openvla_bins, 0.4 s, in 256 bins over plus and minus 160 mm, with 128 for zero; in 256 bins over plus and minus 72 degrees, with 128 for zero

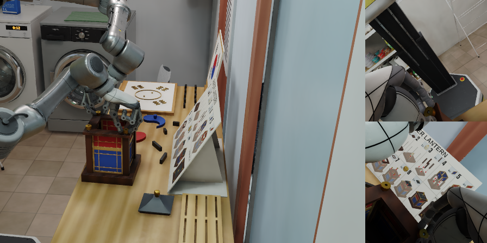R -180 21 1500, -4 91 41, 97 -5 22, 13, tips 16 36 134, 26 65 135, 7 65 136, -11 46 60. L -285 -36 1616, -5 91 41, 100 4 3, 13, tips 16 -36 134, 26 -65 135, 6 -65 134, -11 -46 60. Base. Camera 842, 4 -91 -41

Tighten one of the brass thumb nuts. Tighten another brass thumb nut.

128 127 127 131 65 100 58 127 125 128 128 133 128 128 135 127 128 128 132 128 126 128 132 65 99 47 127 130 128 129 124 128 128 127 128 128 128 128 128 128 128
